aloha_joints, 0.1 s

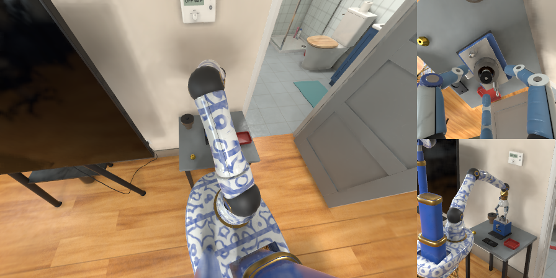R joints -10 43 -35 88 28 58 39, 565 -122 851, 0 0 -100, 30 -95 0, 74, tips 0 -45 147, 39 23 147, -39 22 147. Torso joints 464. Base. Camera 7 127 1477, 53 -19 -83, -34 -94 0
[-0.170, 0.757, -0.613, 1.537, 0.488, 1.005, 0.685, 0.52, 0.000, -0.045, 0.147, 0.039, 0.023, 0.147, -0.039, 0.022, 0.147, 0.464, 0.000, 0.000, 0.000]

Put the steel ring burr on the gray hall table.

[-0.164, 0.794, -0.603, 1.548, 0.516, 0.966, 0.662, 0.52, 0.000, -0.046, 0.147, 0.039, 0.023, 0.146, -0.039, 0.022, 0.147, 0.465, 0.000, 0.000, 0.000]
